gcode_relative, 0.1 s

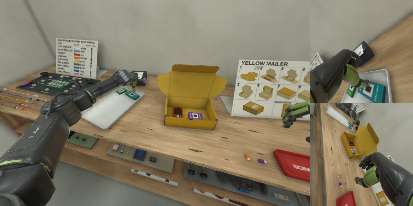R 411 -293 220, 20 3 -98, 64 75 16, 37, tips 16 21 125, 20 72 125, 4 72 125, -12 73 122, -27 75 109. L 747 350 63, 36 14 -92, -91 -16 -38, 50, tips 14 -3 124, 15 -91 125, 6 -43 74, -10 -40 66, -22 -39 60. Base. Head 16 39. Camera 104 24 483, 75 22 -63, 28 -96 0

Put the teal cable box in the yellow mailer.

T2 G91 G1 X-4.9 Y-0.8 Z2.4 A2.1 B2.1 C-2.4 S50.8
